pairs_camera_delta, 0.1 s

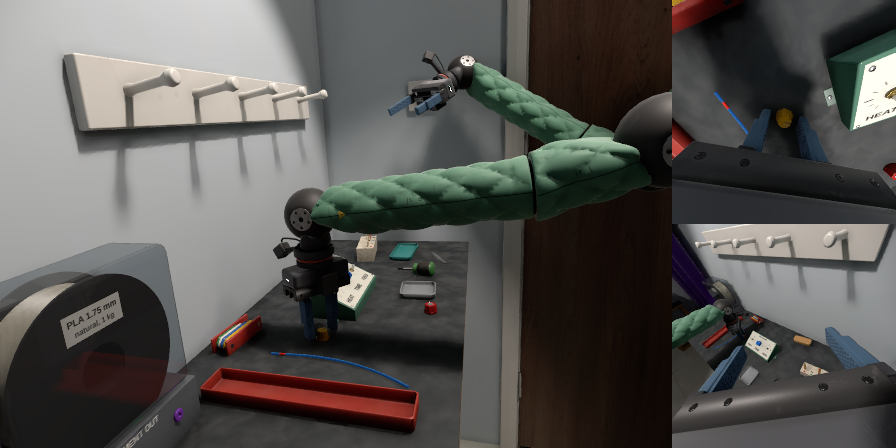R 180 -293 1088, -79 56 -26, -43 -21 88, 110. L -27 185 757, 8 97 23, 82 -19 55, 38. Camera 377, -8 -97 -23

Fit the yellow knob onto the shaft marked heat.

R: position x=+0 y=+0 z=+0 rotation rx=+0.1 ry=+0.0 rz=+0.1 | L: position x=+1 y=+3 z=+1 rotation rx=+0.1 ry=-0.1 rz=+0.1
